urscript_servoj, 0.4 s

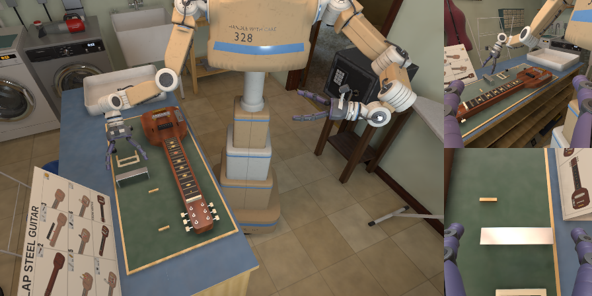R joints 35 11 83 62 -62 -84 49, 447 -510 121, 58 25 -78, 40 -92 -1, 126, tips 0 -74 146, 0 73 147. L joints 59 40 -58 70 -73 59 108, 381 128 372, -25 -97 -7, -97 25 0, 126, tips 0 75 146, 0 -74 147. Torso joints 712. Base. Camera 1102 -90 888, -70 -4 -71, -6 100 -1
servoj([0.6029, 0.1993, 1.4422, 1.0738, -1.0809, -1.4651, 0.8638]) # right
rq_move(0) # right
set_thumb([0.000, -0.074, 0.146]) # right
set_index([0.000, 0.073, 0.147]) # right
servoj([1.0382, 0.6911, -1.0193, 1.2239, -1.2662, 1.0318, 1.8780]) # left
rq_move(0) # left
set_thumb([0.000, 0.075, 0.146]) # left
set_index([0.000, -0.074, 0.147]) # left
set_torso([0.712])
set_base([0.000, 0.000, 0.0000])

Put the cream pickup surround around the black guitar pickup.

servoj([0.5094, 0.0625, 1.3006, 1.3835, -0.9233, -1.4640, 1.0687]) # right
rq_move(61) # right
set_thumb([0.000, -0.057, 0.146]) # right
set_index([0.000, 0.053, 0.147]) # right
